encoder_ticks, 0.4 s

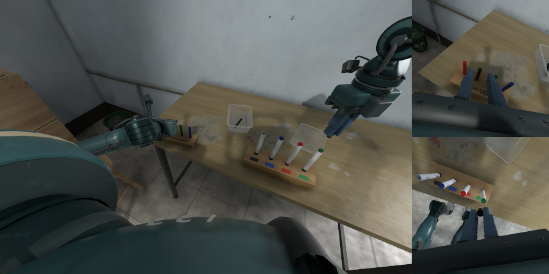R joints 107 29 -99 84 -75 91 -160, 511 -133 222, -1 0 -100, 56 -83 0, 12. L joints -6 63 -11 138 8 -78 70, 432 364 116, 76 31 -57, 37 -93 -1, 26. Torso joints 286. Base. Camera 101 36 496, 62 31 -72, 45 -89 0
3264,2380,922,3002,1194,3085,223,12,1984,2766,1927,3615,2143,1160,2839,26,286,0,0,2048

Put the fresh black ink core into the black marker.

3264,2380,922,3002,1194,3086,223,0,1998,2753,1914,3597,2136,1165,2834,26,286,0,0,2048
